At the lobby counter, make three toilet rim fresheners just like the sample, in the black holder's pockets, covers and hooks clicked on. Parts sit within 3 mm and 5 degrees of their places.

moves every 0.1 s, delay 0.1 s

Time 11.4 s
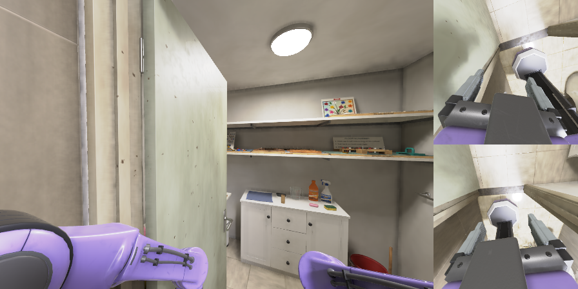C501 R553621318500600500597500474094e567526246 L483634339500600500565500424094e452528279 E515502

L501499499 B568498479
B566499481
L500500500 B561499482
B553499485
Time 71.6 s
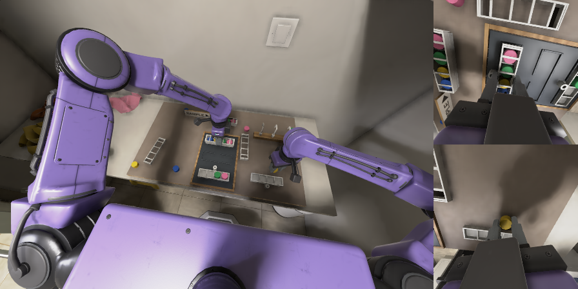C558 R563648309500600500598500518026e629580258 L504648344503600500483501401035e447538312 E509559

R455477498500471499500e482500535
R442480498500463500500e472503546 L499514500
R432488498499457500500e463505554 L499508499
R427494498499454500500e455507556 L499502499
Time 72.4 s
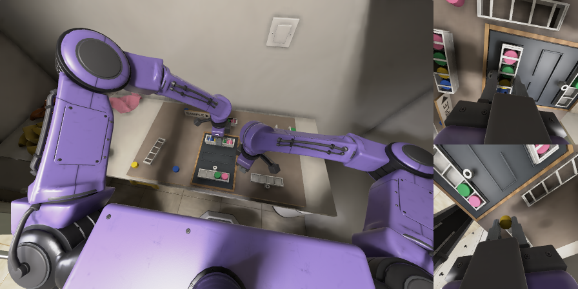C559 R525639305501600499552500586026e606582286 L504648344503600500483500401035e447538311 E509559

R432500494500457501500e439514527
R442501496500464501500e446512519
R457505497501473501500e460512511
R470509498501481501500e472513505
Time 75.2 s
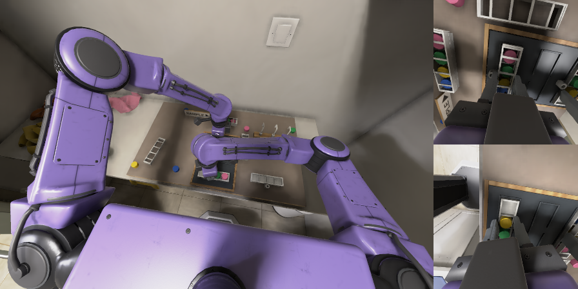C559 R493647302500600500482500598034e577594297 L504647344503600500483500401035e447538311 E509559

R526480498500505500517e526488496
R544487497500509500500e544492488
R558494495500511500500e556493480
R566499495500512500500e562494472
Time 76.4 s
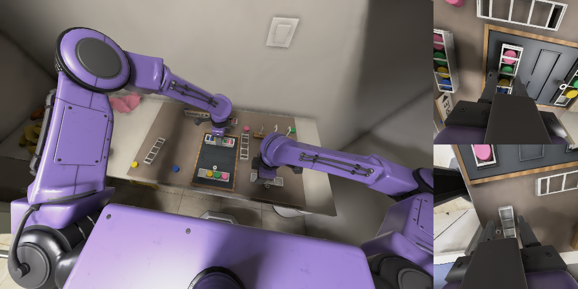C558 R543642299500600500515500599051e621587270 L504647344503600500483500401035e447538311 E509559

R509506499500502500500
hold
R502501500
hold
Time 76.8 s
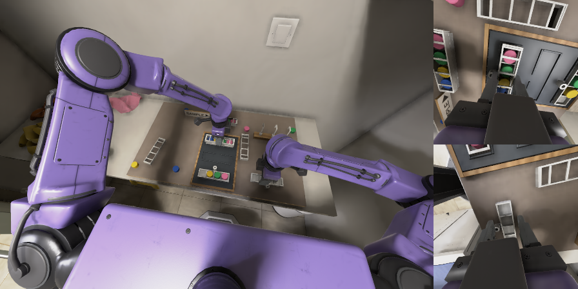C559 R546644298500600500517500599051e624587265 L504647344503600500483500401035e447538311 E509559

hold
hold
R500510500 L500495500500500501500
R501518500 L499490500500500503500
R501522499 L500484500
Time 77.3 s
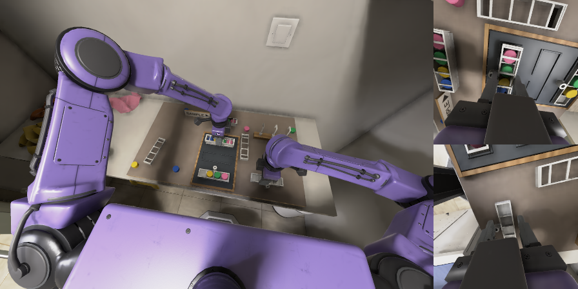C559 R547645299500600500517500599051e624587265 L504647344502600500483500401035e447538311 E509559

R501518499 L498482500
R500512499e498509498 L486482502
R499508500500500500481 L470484505
L450489509500500500500e458491495
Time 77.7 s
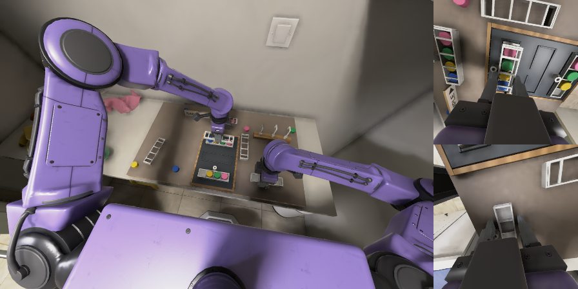C559 R547652298500600500517500599051e623590264 L501641344500600500483500402035e446534309 E509559

L436495511e450494494
L427499513e445497492
L426502513e447500490
R500501500500500500496 L435510511e456505493
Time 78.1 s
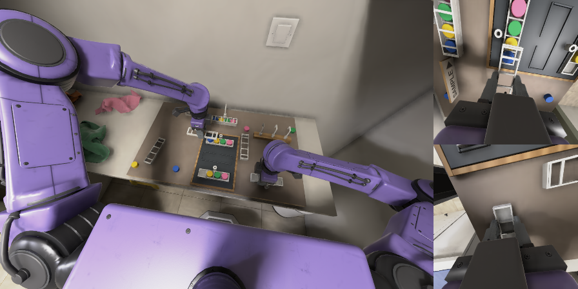C558 R547652299500600500517500599035e623591264 L481638348501600500483500402035e431532307 E509559

R500499500 L447518509e467510497
R500491500 L462520506
R500482501500499500500 L473517505
R496480503500490500500 L483510503
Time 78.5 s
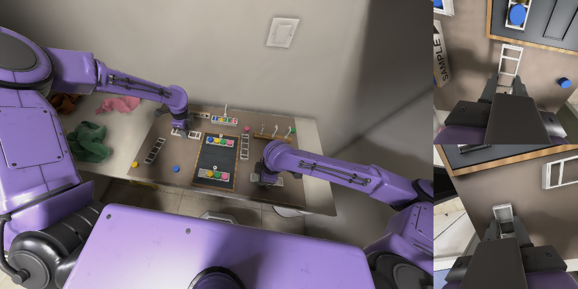C559 R547651298500600500517500599035e623591264 L463644351500600500483500402035e418535305 E509559

R491483505500479500500e494496512 L490506501
R485486508500466500500e487502518 L495503500
R481486511500458500500e485504521
R479487513500453500500e484504522
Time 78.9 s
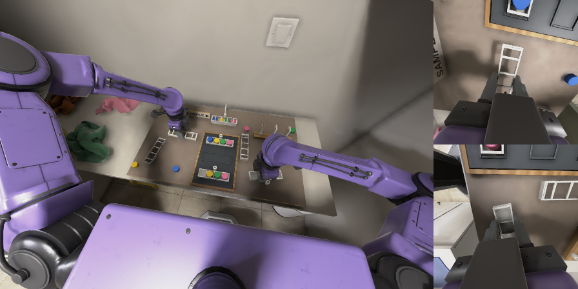C558 R544645301500600500491500600035e622588268 L459646351500600500483500402035e415536306 E509559

R478489513501452500500e482504522
R478493513501451500500e481508520
R478497513501451500500e480511518
R478499512500450500500e479513517
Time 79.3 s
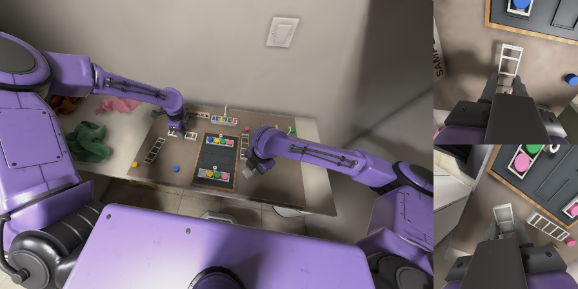C559 R536641305500600500438500578035e616590275 L459646351500600500483500402035e415536305 E509559

R478500513500451500500e479513516
R478500513500451500500e478513515
R478500513500451500500e479515513
R478500512500450500500e478514512
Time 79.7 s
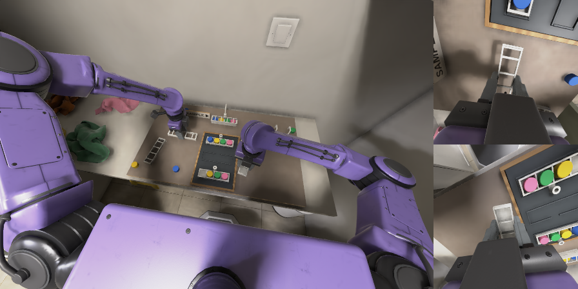C559 R528641309500600500405500531035e608594281 L459646351500600500483500402035e415536305 E509559

R478500512501450501500e477514511
R478500512501450501500e477513510
R479500513501451500500e476514509
R479500513500451500500e474514509
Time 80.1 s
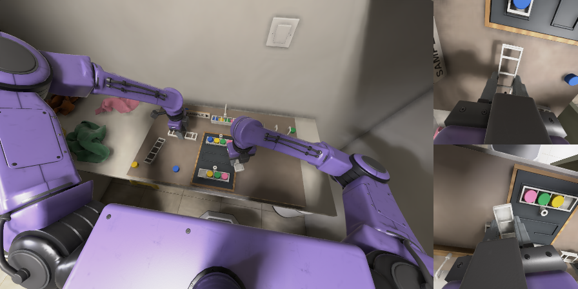C559 R522641313500600500402500479035e600599285 L459646351500600500483500402035e415536305 E509559

R478500513500451500500e474514508
R478499513500450500500e473514507
R478500512501451500500e473514505
R481503511501456500500e476515502
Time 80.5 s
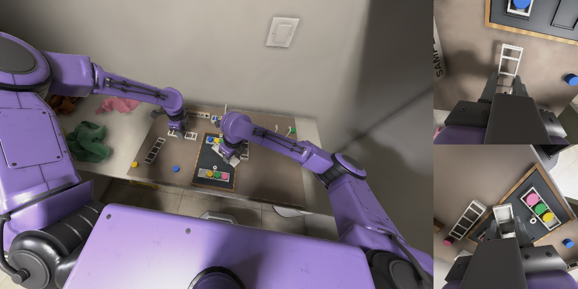C559 R514641318500600500436500423035e591603288 L459646351500600500483500402035e415536305 E509559

R483507509500462501500e478515500
R488507508500471501500e483513499
R491506505500479500500e487510499
R495504503501487500500
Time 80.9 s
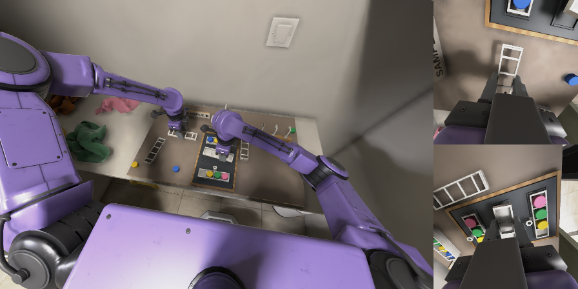C559 R508643321500600500474499403035e583608289 L459646351500600500483500402035e416536305 E509559

R496502502500492500500
hold
hold
R500500500
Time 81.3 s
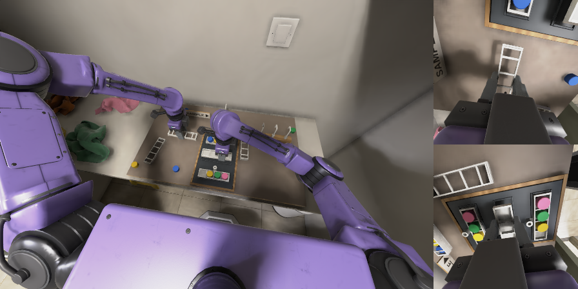C559 R507644322500600500483500401035e581610289 L459646351500600500483500402035e415536305 E509559

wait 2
R503505500505500498500 L500504500500500497500
R504510500509500496500 L500508500499500494500
R504514500510500495500 L500511500
R501512500508500496500 L500510500
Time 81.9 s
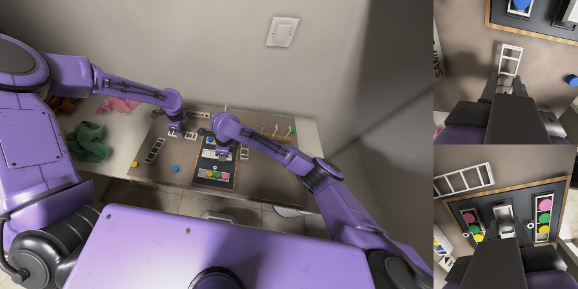C559 R507645322502600504483504401035e581611288 L459647351503600500483500401035e414537305 E509559

R498508498 L500508500500500499500
R496505496 L501507500
R496504497497500502500 L500505500
R498504499493500503500e497505497 L500504500
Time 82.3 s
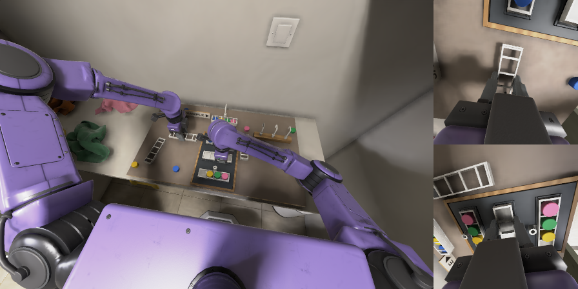C559 R507649322505599511484512402035e581613287 L459650351506600499483500402035e413540306 E509559

R500505501491500504500 L500504500
R501505501492500504510 L500504500500500500510
R501503501495500503509 L500502500500500500509
hold
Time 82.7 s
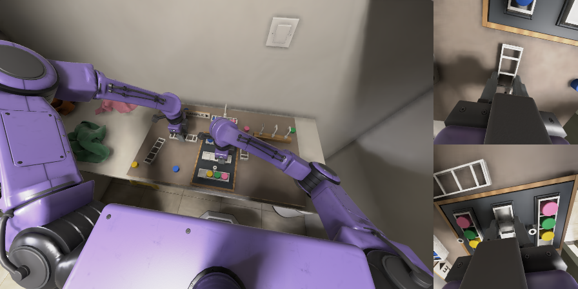C559 R507650322502600504483504401035e580614286 L459652351505600499483500402035e413540307 E509559

R501500500 L500500500
R501499500 L500498500
R501491500 L500490500501500503500
R501482501500501500500 L501481500501500505500
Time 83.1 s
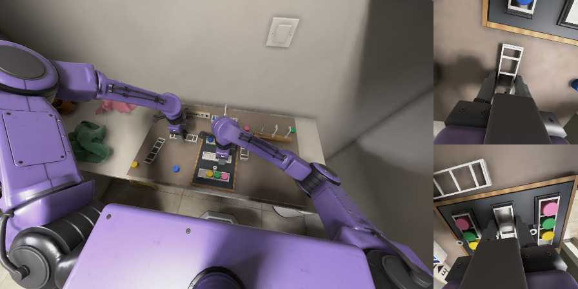C559 R507651322500600500483500401044e581615286 L459652351505600499483500402044e413541307 E509559

R506479503500509500500 L510476498501500502500
R512482506500519500507e510484507 L521477496499500497500
R519487511500531500500e515485504 L535477494498500491500
R523490514499539500500e517486502 L543477492497500488500
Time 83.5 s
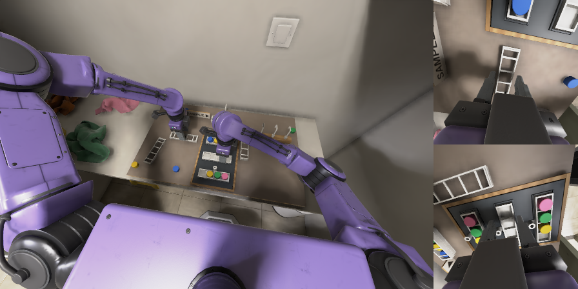C558 R509645323500600500475500403051e583610288 L462645351503600500483500401044e415536305 E509559

R526494517500544500500e519486500 L551482491497500485500
R527497516500545500500e519488498 L554490491497500483497
R527499516500545500500e519489497 L552497491497500484497
R528500516500545500500e518489497 L544500493498500486500
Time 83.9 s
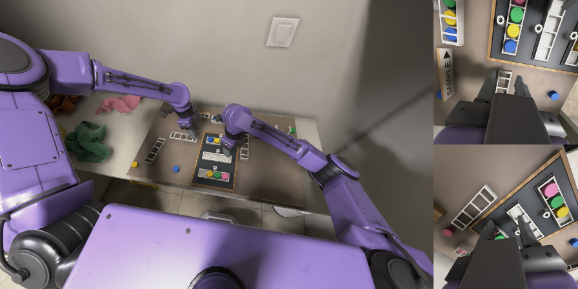C559 R517642328500600500432500426051e589605288 L478639348519598496483500401041e415537306 E509559

R528500517500546500500e517489497 L533504494498500489500
R527500516500545500500e517489496 L523506496499500492500
R524501515500541500500e513491497 L514506497
R521502513500535500500e511493497 L508505499500500497500
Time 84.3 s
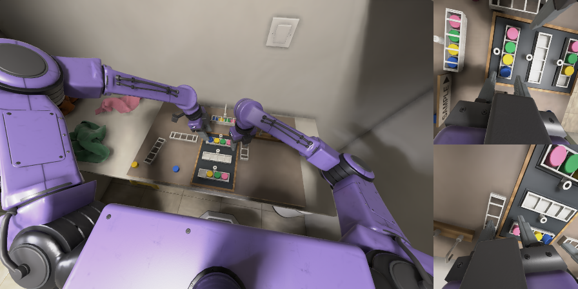C559 R526642334500600500404500472051e595601287 L491640346533594494483500401041e416541309 E509559

R516504509500526500500e507497497
R512504507500519500500
R506504504500512500500 L500500500
R504503502500507500500
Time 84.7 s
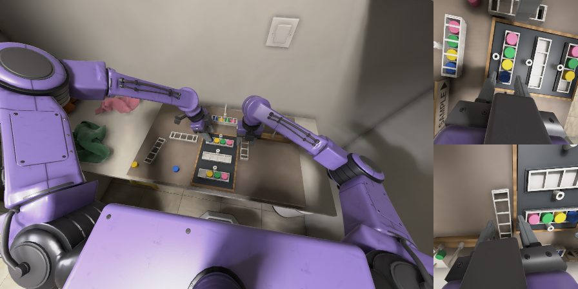C559 R533643337500600500400500507051e598600286 L493641346535594494483500401041e416543309 E509559

R502502501
R501501500500501500500
R500500500
hold
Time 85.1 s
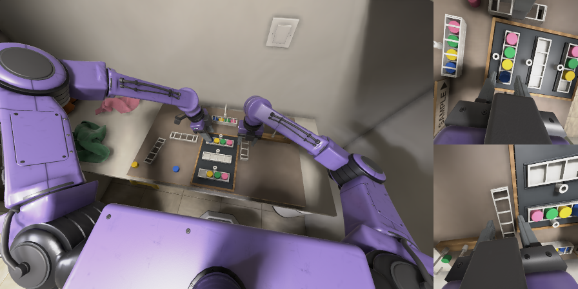C559 R534644338500600500401500514051e599600286 L493641346535593494483500401041e416543310 E509559

hold
R501507499 L499506500
R502514499500501500500 L498513500500500501500
R502518499 L497517500
R501516500 L498516500
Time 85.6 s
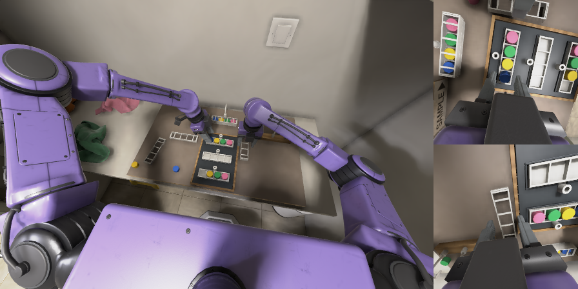C558 R534647338500600500401500514051e599600285 L493644346535594494483500401041e417544310 E509559

R500511500e498509497 L499512500
R499507500 L500508500
hold
hold
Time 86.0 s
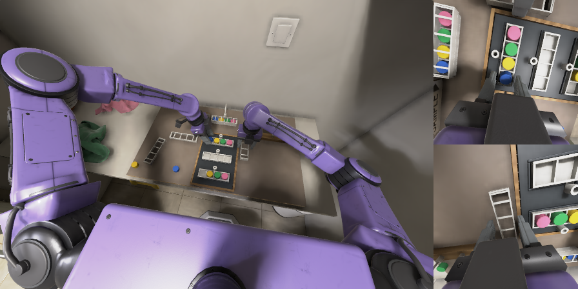C559 R534651338500600500401500515051e598603284 L492648346534594494483500401041e418545311 E509559

hold
R501500499500500500478 L500500499500500500482
hold
hold
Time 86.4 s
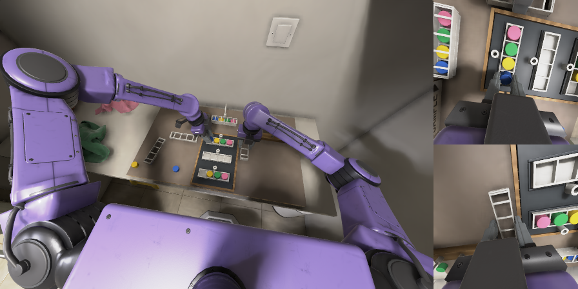C559 R534651338500600500401500515035e598603284 L492648346534594494483500401026e418546311 E509559

R500500500
R500499500 L500498500
R500491500 L500490500
R500482500 L500482500500500501500
R500482500 L500481500501500507500
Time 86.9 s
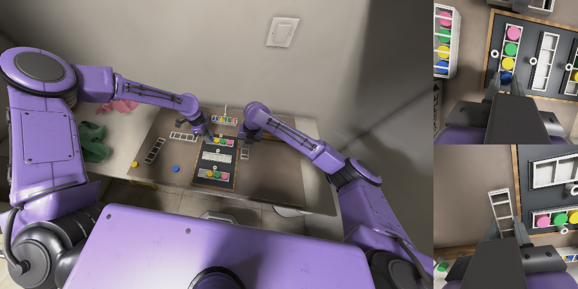C559 R534650338500600500401500515035e599603284 L492646346534594494483500401026e418545311 E509559

L500486500502500514500
L501492500504500520500e542475498
L501496500504500522500
L501498500504500520500
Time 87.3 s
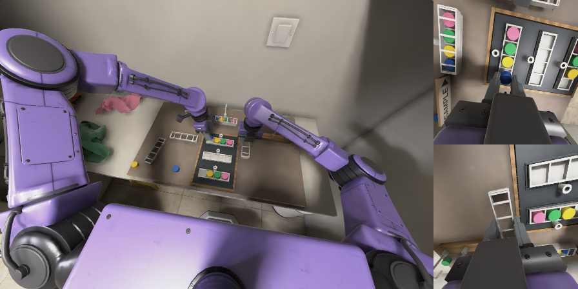C559 R534646338500600500401500515035e599600285 L492642346519598497483500401026e425538310 E509559

L500499500503500515500
L500499500502500510500
L499500500
L499500500500500503500
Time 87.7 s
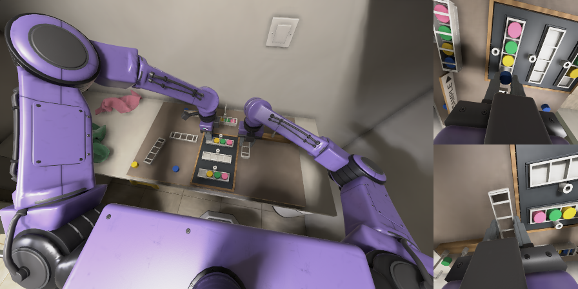C559 R534646338500600500401500515035e599600285 L492641346501600500483500401026e437533309 E509559

L499500500500500501500
L500500500
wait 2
L500508500
L499516500
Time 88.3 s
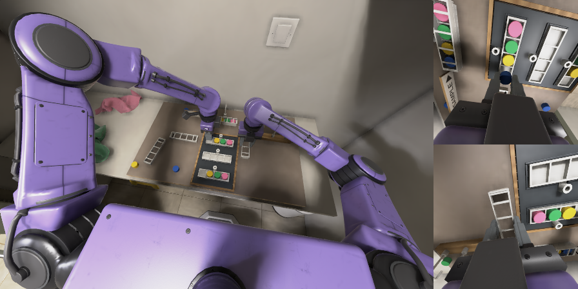C559 R534646338500600500401500515035e599600285 L492641346500600500483500401026e439533309 E509559

L499520500
L500517501
L500511500
L500507500500500500508
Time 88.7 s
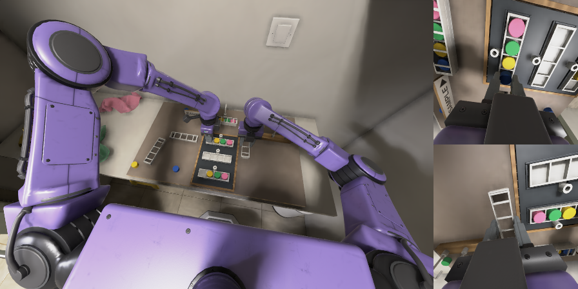C559 R534646338500600500401500515035e599600285 L492647346500600500483500401026e441536310 E509559

hold
R499499500500501500500 L500500500
R495497502500508500500 L500491500
R489493504500516500500e491495508 L498481499
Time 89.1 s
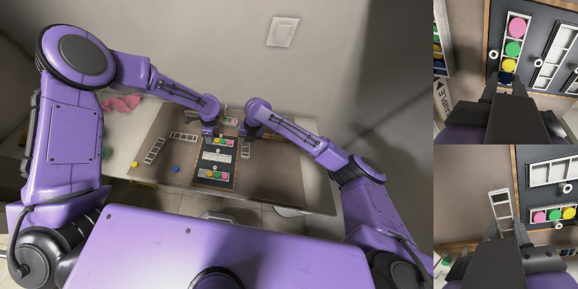C559 R534646338500600500401500515035e599600285 L492649346500600500483500401034e441537311 E509559

R482488507500527500500e486490513 L491477491500502498500
R477485509500535500500e482486516 L482479482500505497508
R472485511500543499500e479483518 L470487469499508496500
R469487512501547500500e476483518 L461494461498511495500
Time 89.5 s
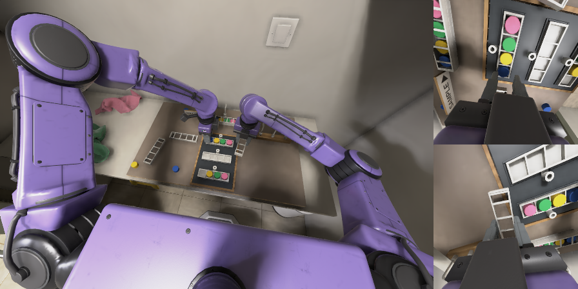C559 R529643340500600500409500540035e595597289 L490642344501600500481500402034e436532308 E509559

R468492512501549500500e474484517 L456498454498512494500
R468495512501550500500e473485515 L455500452497513493500
R468498512500550500500e471486514 L454500451497513493500e437500471
R469499512500550500500e470487513 L455501452497513494500e436506468
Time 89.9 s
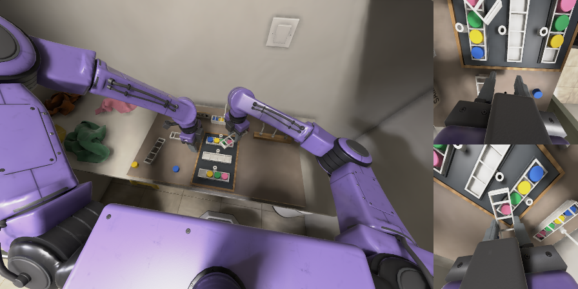C559 R519640344500600500445500583035e587592295 L476641330508600498468501405042e419527301 E509559

R472501512500545500500e472489510 L459502456497512495500e443509467
R476502510500539500500e475491508 L466505463497510496500
R482504507501530501500e481495506 L475507472497508497500
R488504505501522501500e486498504 L483509481498505498500
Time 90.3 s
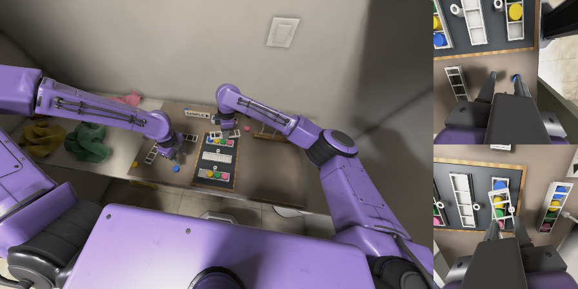C558 R509640348501600499496501600035e577587299 L462641314515599493455501411042e399530290 E509559

R493504504501513501500 L490508488499503499500
R496503502500508500500 L494506493
R498502501
hold
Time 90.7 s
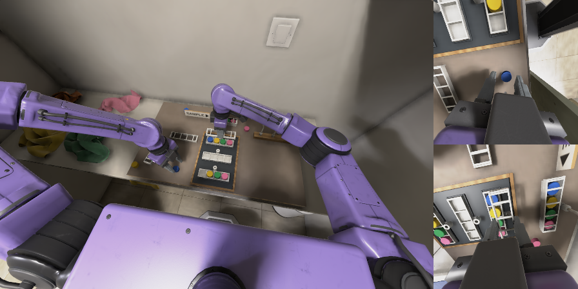C559 R505641349500600500516500599035e573587300 L457644309517598491451500413042e393533286 E509559

hold
hold
hold
R500501491500500501500 L500506499
R499503483500501502500 L499513499
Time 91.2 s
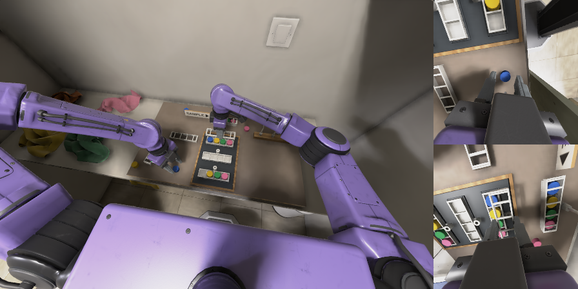C559 R505641350500600500518500598035e572587300 L457644309516598491451500413042e393533286 E509559

R500507480500501504500 L500517498
R501510486500500504500 L500515499
R501512493500500503500e509512495 L501511500
R500511498 L500507501500500500481
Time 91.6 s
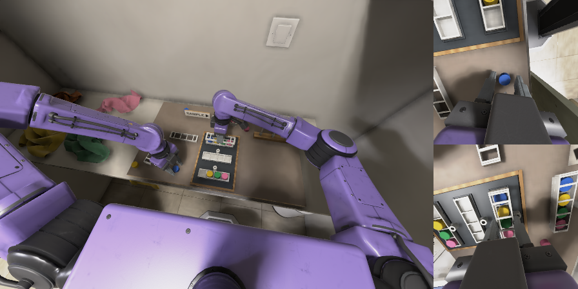C559 R505644344496600500519500598035e577588299 L457649308516598491451500413042e395534289 E509559

R497507500500500501500
R495504501
R495503501500500498500
R497504501500500496500
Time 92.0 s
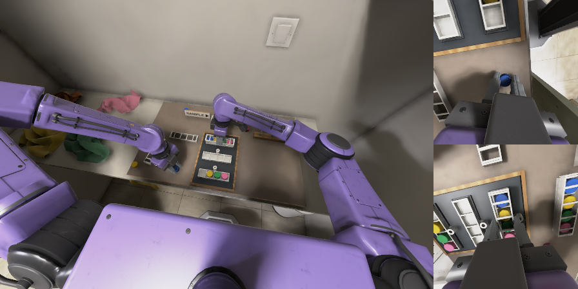C558 R504646344495600500519500598035e577591298 L457650309516598491451500413026e395535291 E509559

R498504500500500496500
R499504500 L499500500
R499507500500500499500 L500492500
R500510500 L502483500
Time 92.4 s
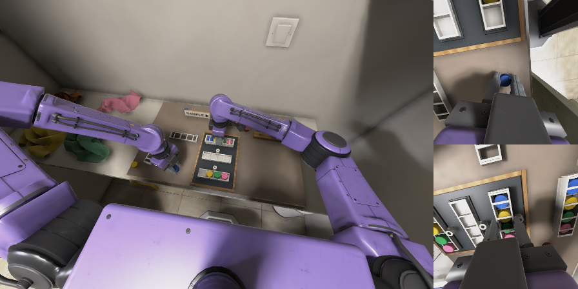C558 R504647344500600500519500598035e575590299 L457650309516598491451500413026e395534291 E509559

R500512500 L513476503500497500500
R500514500 L526476505500492500500
L544480506499486500500
L556484503499482500500e548478519
